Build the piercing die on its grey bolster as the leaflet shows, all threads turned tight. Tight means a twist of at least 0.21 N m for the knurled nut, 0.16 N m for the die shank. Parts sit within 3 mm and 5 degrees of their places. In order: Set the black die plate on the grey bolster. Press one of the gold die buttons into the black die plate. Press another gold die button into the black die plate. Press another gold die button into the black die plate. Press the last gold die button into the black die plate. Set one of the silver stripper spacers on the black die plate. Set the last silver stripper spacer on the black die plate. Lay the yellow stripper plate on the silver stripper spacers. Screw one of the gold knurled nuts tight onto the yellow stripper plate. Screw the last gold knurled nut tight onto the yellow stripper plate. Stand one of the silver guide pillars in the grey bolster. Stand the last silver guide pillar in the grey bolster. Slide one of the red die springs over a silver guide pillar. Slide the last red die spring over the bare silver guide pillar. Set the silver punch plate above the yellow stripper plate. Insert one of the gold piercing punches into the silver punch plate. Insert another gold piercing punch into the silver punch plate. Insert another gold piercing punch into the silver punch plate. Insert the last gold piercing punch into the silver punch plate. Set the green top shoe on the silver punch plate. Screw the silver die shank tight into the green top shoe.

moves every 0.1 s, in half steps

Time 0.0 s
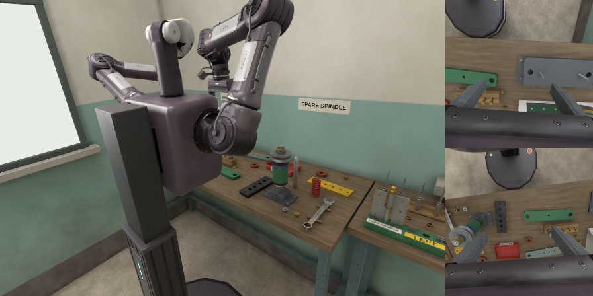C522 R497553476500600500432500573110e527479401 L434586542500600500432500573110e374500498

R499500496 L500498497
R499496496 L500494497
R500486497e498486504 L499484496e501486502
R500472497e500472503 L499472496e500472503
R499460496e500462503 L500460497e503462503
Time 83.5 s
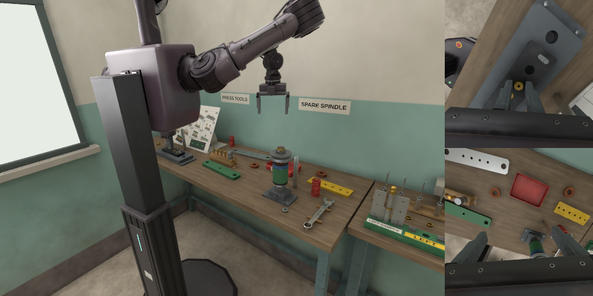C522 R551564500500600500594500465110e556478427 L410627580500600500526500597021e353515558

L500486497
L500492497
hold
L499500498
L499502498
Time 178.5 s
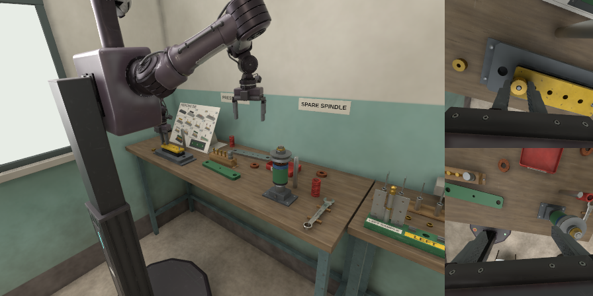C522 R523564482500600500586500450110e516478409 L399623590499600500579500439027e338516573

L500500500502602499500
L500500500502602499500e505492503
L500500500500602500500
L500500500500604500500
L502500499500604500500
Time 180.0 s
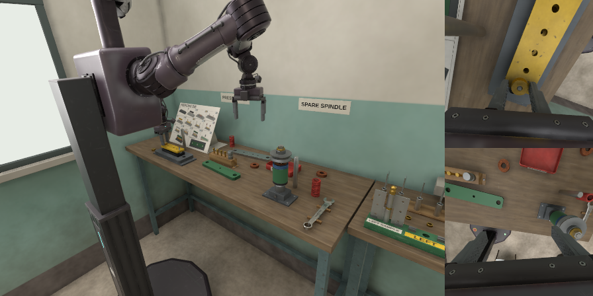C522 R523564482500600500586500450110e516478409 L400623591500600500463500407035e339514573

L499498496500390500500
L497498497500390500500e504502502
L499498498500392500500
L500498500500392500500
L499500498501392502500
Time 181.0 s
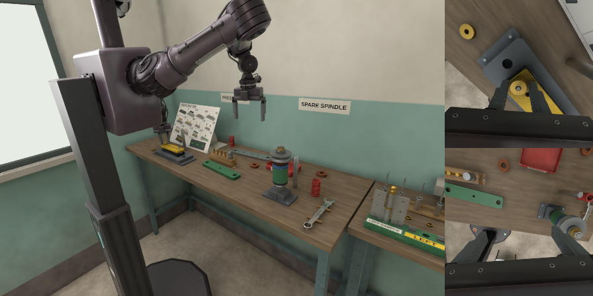C522 R523564482500600500586500450110e516478409 L400623590499600500599501512035e338517573

L499498498500390500500
L499498498500392500500
L499498498500392500500e504502502
L500498497500392500500
L500500497500392500500
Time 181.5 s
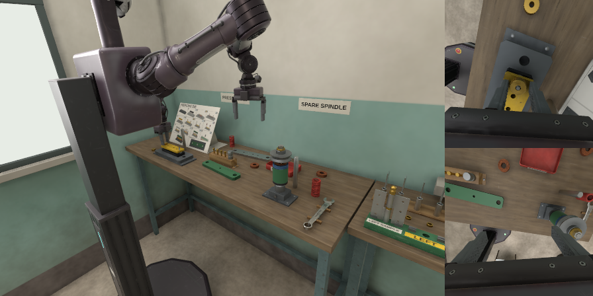C522 R523564482500600500586500450110e516478409 L400623590500600499541501591035e337518572

L499500496500392500500
L499498498500390500500
L499498498500390500500e504502502
L499498498501392502500
L500498497501392502500
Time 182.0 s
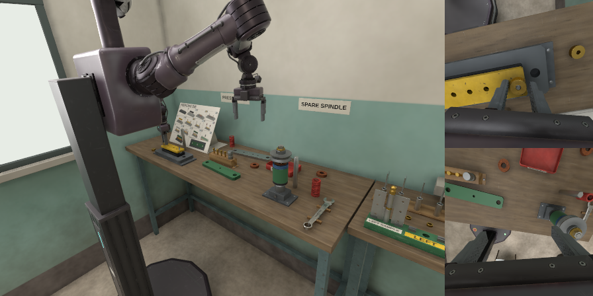C522 R523564482500600500586500450110e516478409 L400623591500600500443500582035e337519572

L499500496500392500500
L499498498502392499500
L499498498502398499480e504500502
L499498498500428500500
L500498497500464500500
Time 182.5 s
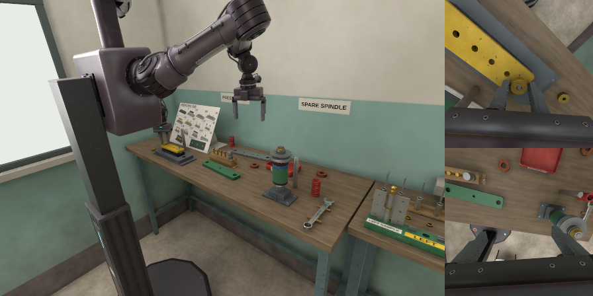C522 R523564482500600500586500450110e516479409 L400623590500600500401500516032e336519572

L499500496500486500500
hold
hold
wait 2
L499500496500544500500
L499500496500588500500
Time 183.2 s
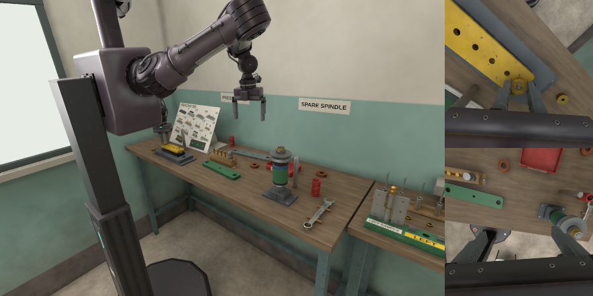C522 R523564482500600500586500450110e516478409 L400623591500600500402500521027e336519572

L499500496500604500500
L499500496500602500500
L499500496498602501500
L497500497498602501500e509496505
L497500497500602500500
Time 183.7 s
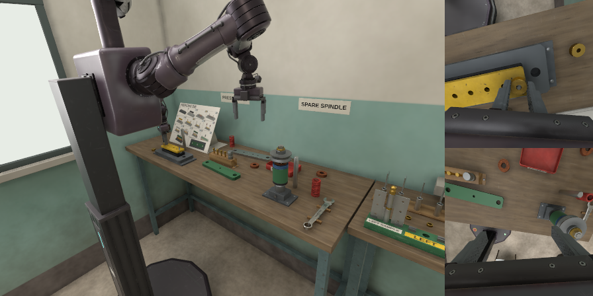C522 R523564482500600500586500450110e516478409 L400623590500600500454500589027e337519572

L497500497500604500500
L497500497500604500500
L497500497500602500500e509494505
L499500498500602500500
L497500500498602501500
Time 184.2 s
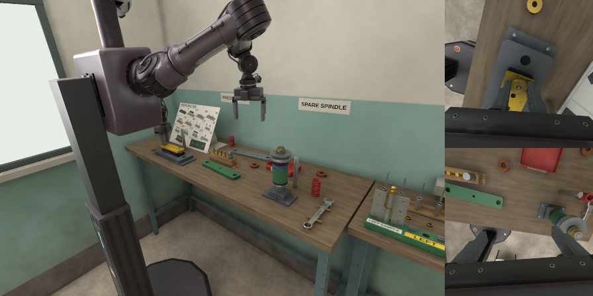C522 R523564482500600500586500450110e516478409 L400623590500600500556500583027e337517572

L497500500500602500500
L497500500500602500500
L497500500501602502500
L498500501501602502500e514492507
L498500501500604500500
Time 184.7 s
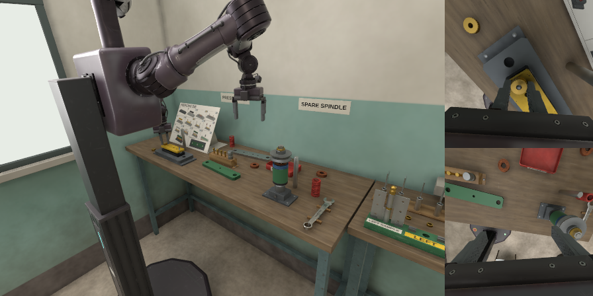C522 R523564481500600500586500450110e516478409 L400623590500600500600500501027e338516573

L500500500500604500500
L500500500500602500500
L500500500500602500500
L500500500500602500500
L500500500500602500500
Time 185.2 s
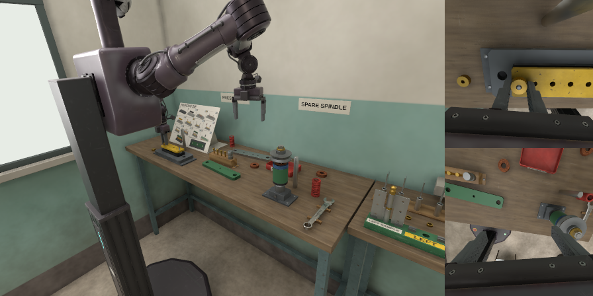C522 R523564482500600500586500450110e516478409 L399623590500600500557500418027e338516573

L502500499500602500500e509492505
L502500499500604500500
L502500499500604500500
L502500499500602500500
L502500499500602500500
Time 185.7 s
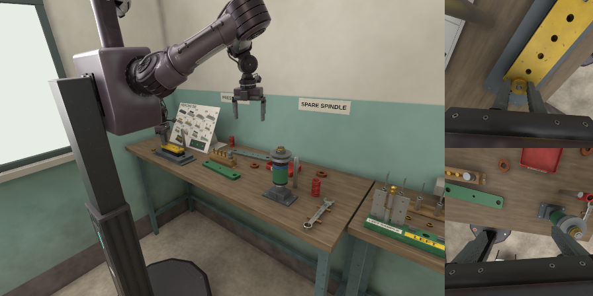C522 R523564482500600500586500450110e516478409 L399623590500600500465500406027e339514573

L502500499500598500510
L502500496500568500508
L502500496500532500500e509494505
L502500496499506498500
L502498499500484500500
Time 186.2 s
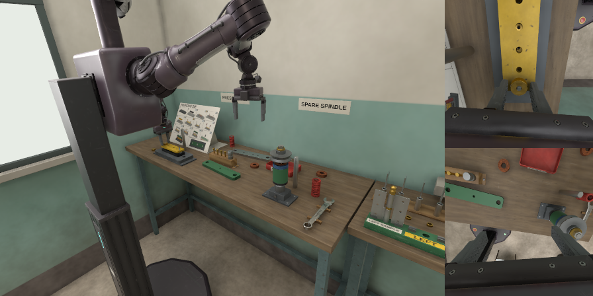C522 R523564482500600500586500450110e516479409 L400624590500600500423500436035e339513573

L499498498500448500500
L499498498502416499500
L497498497500404500500
L499498498500402500500
L499498498500400500500
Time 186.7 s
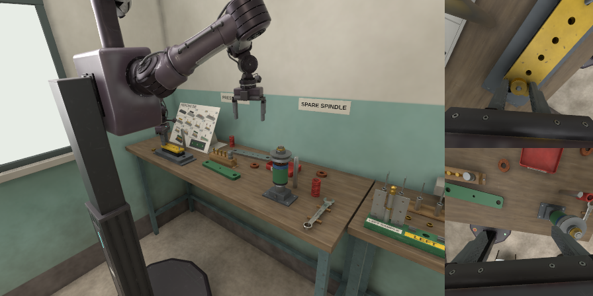C522 R523564482500600500586500450110e516478409 L400623590500600500486500401035e339515573

L499498498500400500500e508500504
L499498498500402500500
L500498497502402499500
L497500497501400502500
L499498498500400500500
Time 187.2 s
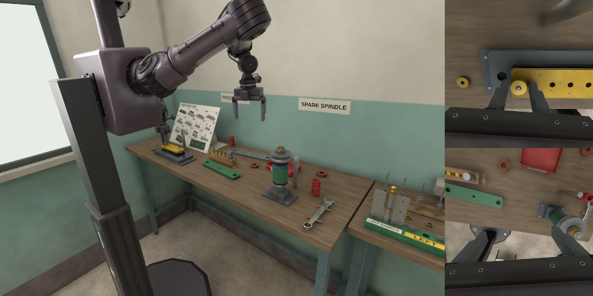C522 R523564482500600500586500450110e516478409 L400623590500600500572500430035e338516573

L499498498500402500500
L499498498500402500500
L500498497500400500500
L499500496500400500500e508500504
L499500498501402502500
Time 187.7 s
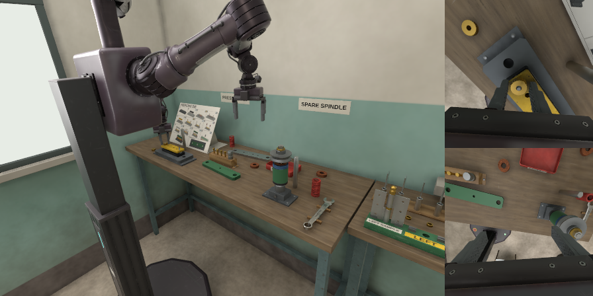C522 R523564482500600500586500450110e516478409 L399624590500600499599500517035e338517573

L502498499501408502480
L499498496500434500500
L499498496502466499500
L497498497500488500500
hold
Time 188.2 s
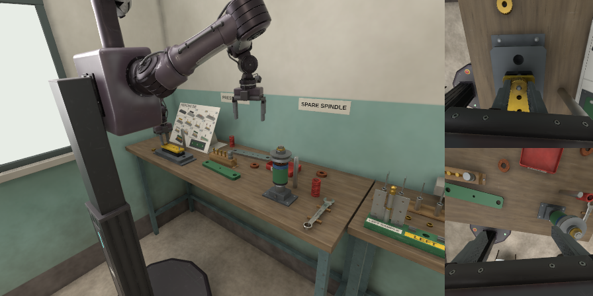C522 R523564482500600500586500450110e516478409 L400623590500600500578500563027e338517572

L499498498500500500500
hold
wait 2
L499498498500538500500
L499498498500576500500
L499498498500590500500
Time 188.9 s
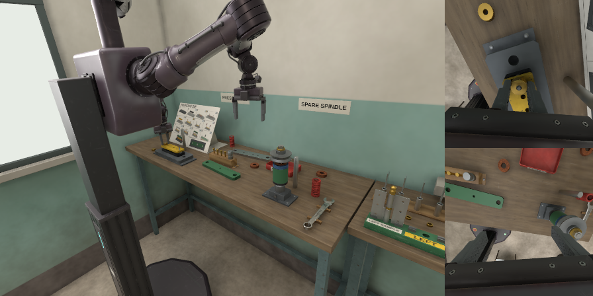C522 R523564482500600500586500450110e516478409 L400623590500600500595500531027e338517572

L499498498500590500500
L499498498500590500500e509492505
L499498498500590500500
L499498498500590500500
L499498498500588500500
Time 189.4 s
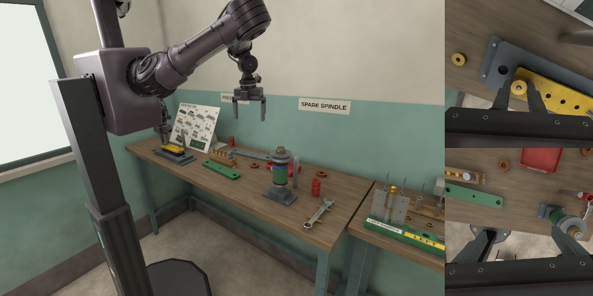C522 R523564482500600500586500450110e516479409 L399624590500600500586500448027e338516573

L500498497500576500500
L500498497500566500500
L500498497500562500500
L500498497500560500500
L500498497500558500500
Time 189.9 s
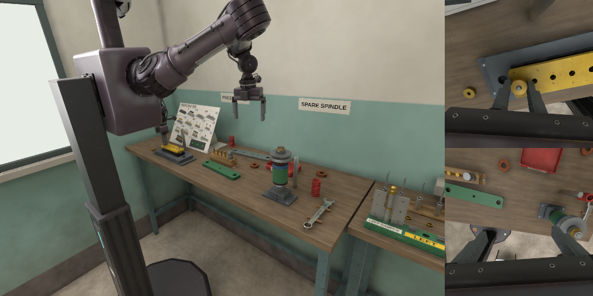C522 R523564482500600500586500450110e516478409 L399624590500600500540500408027e338516573

L500498497500560500500
L500498497500560500500e509492505
L500498497500556500500
L500498497500536500500
hold
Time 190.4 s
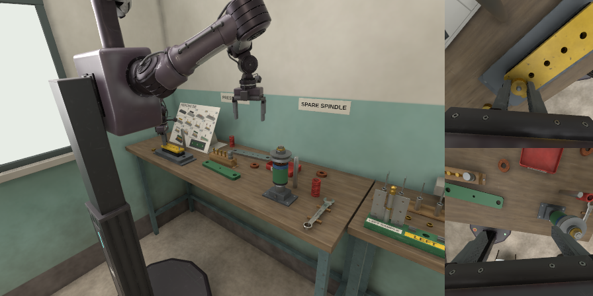C522 R523564482500600500586500450110e516479409 L400624590500600500498500400026e339514573

L500498497500502500500
hold
L499498498500504500500
L499498498500518500500
L499498498500534500500
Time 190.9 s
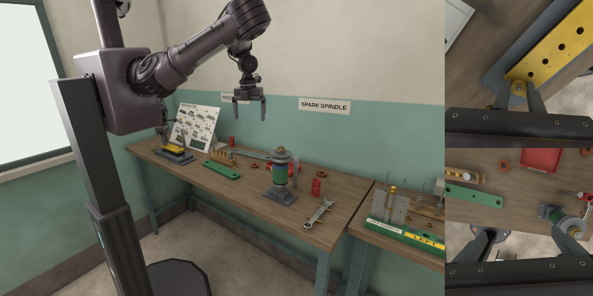C522 R523564482500600500586500450110e516479409 L400624590500600500488500401026e339514573

L500498497502542499500
L500498497502540499500
L499498498500528500500
hold
hold
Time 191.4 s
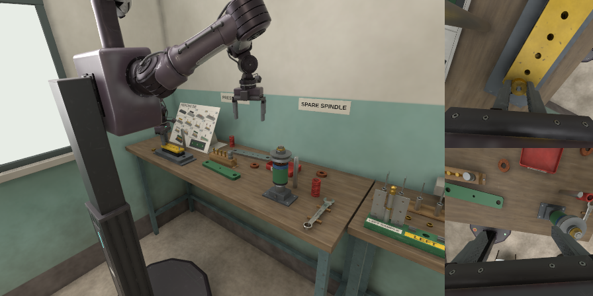C522 R523564482500600500586500450110e516479409 L400624590500600500466500406025e339514573

L499498498501502502513
hold
hold
hold
L497494497500502500500
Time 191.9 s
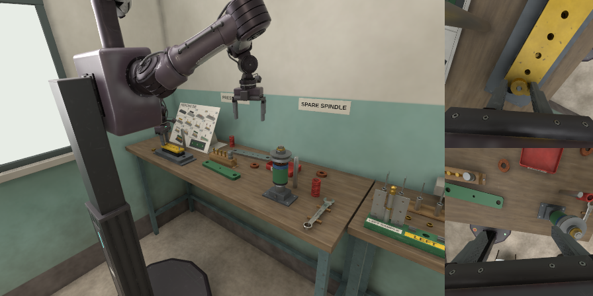C522 R523564482500600500586500450110e516479409 L400623590500600500465500406038e339514573

L494470499500500500500
L487448506500496500500
L460466527500484500500
L430502547500474500507
L416524559500470500500
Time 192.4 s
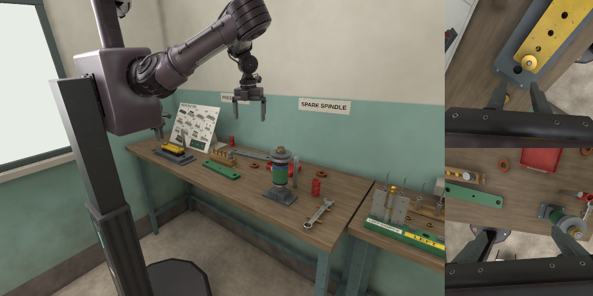C522 R523564481500600500586500450110e516479409 L389618598500600500479500402038e331513569

L416532559500470500500
L421540555500470500500
L433546547500474500500
L456550528502484499500
L480546511503494500500e521506513
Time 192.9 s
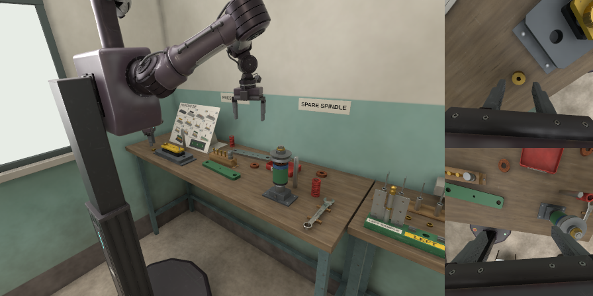C522 R523564482500600500586500450110e516479409 L372631610500600500500500400045e329515568

L496528501501498502500
L502506499
hold
hold
hold
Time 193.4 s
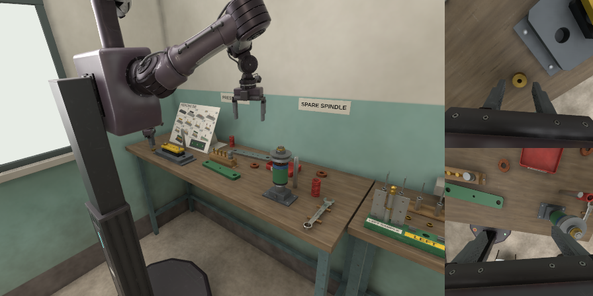C522 R523564482500600500586500450110e516479409 L372633610500600500501500400045e331515569

hold
L502512496
L503526495
L502526496
L500520497
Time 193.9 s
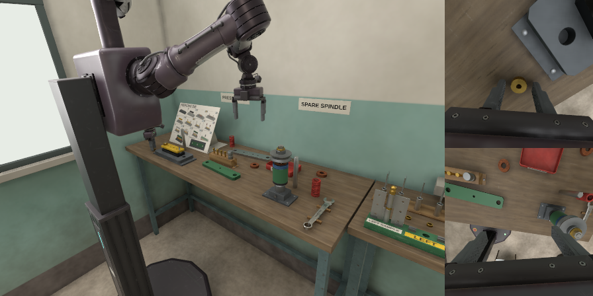C522 R523564482500600500586500450110e516479409 L372638610500600500501500400045e334517570

L500510497
hold
hold
L499498498500500497460
L499498498500500497460
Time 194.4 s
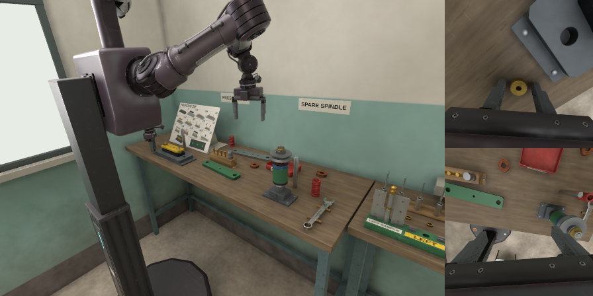C522 R523564482500600500586500450110e516479409 L372639610501600500501500400045e334517571

L499498498500500500460
hold
hold
L500496497500500500470
hold
hold
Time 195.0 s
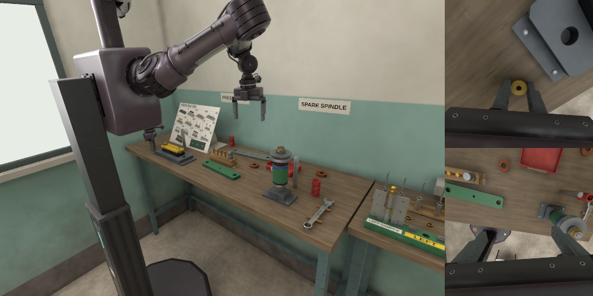C522 R523564482500600500586500450110e516479409 L372639610501600500501500400026e334517571

hold
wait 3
L500468497
L503438495
L513416484500494500500
L526410471500488500500
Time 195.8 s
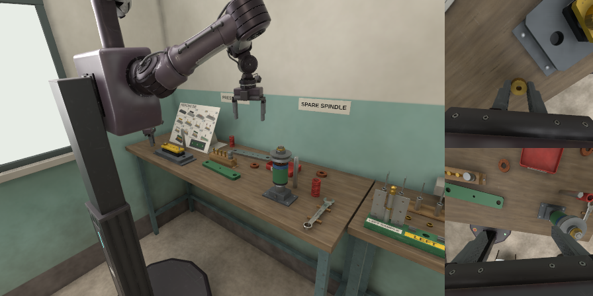C522 R523564482500600500586500450110e516479409 L373628609501600500502500400026e328514567

L545420458500482500500
L561438445498476501500
L571460439500470503500
L578476434500468500500
L579484430500468500500e538494528
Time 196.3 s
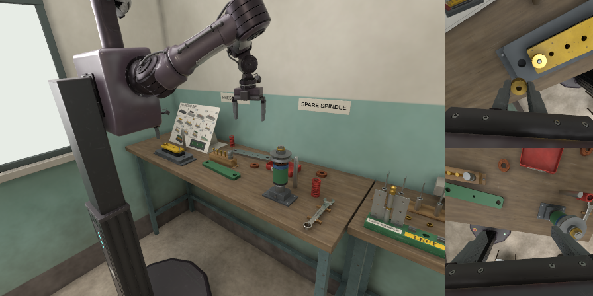C522 R523564482500600500586500450110e516478409 L390613595500600500526500403026e329513568

L577486429500468500500
L577484429500466500500
L575486428500466500500
L578486431500468500500
L578488431499468498500
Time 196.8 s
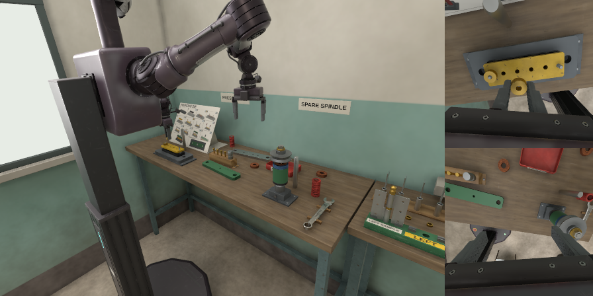C522 R523564482500600500586500450110e516478409 L412610576500600501554501416026e344513575

L576496432499468498500e584502524
L570508437502470499500e586504520
L544524459502480499500
L516538482500490500500
L502526496
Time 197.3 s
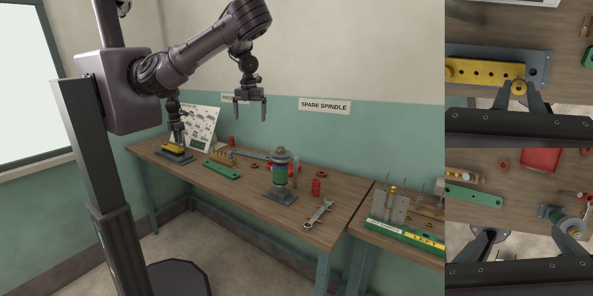C522 R523564481500600500586500450110e516478409 L427614563500600501571501429026e361515579

L497508500
hold
hold
hold
hold
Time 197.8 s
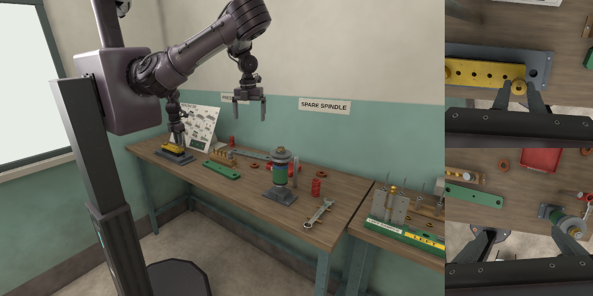C522 R523564482500600500586500450110e516478409 L427616563500600501571501429026e362516579

L497502500
L497506500499500498500
L497508500
L497508500
L499510498
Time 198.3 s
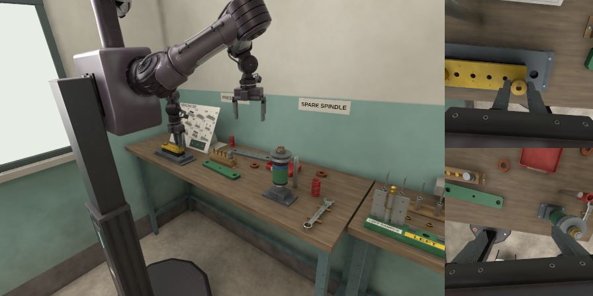C522 R523564482500600500586500450110e516478409 L427618564501600500571500429026e361517579

L499510498
L499508498
L499508498
L499510498
L499512498
